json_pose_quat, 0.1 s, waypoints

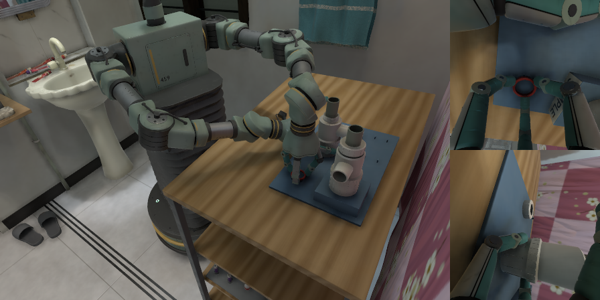R 571 274 843, 42 86 -30, 60 -1 80, 111, tips 0 -3 142, 96 55 128, -66 38 148. L 640 108 826, 0 0 -100, 42 91 0, 35, tips 0 25 146, 22 -13 146, -22 -13 146. Base. Camera 1053 -327 1399, -69 36 -63, 53 84 -10
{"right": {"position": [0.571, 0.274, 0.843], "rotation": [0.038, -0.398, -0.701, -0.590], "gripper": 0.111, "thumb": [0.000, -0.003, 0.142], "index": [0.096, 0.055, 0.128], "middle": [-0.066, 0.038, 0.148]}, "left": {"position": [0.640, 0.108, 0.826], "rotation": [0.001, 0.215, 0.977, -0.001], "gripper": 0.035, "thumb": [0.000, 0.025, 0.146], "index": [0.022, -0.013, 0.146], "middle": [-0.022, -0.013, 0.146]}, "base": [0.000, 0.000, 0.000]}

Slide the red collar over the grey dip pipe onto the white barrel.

{"right": {"rotation": [0.039, -0.391, -0.704, -0.591], "gripper": 0.096, "thumb": [0.000, 0.003, 0.139], "index": [0.097, 0.056, 0.127], "middle": [-0.051, 0.029, 0.151]}, "left": {"position": [0.640, 0.108, 0.830], "rotation": [0.002, 0.213, 0.977, -0.003], "gripper": 0.020, "thumb": [0.000, 0.014, 0.142], "index": [0.008, -0.006, 0.140], "middle": [-0.008, -0.004, 0.140]}}
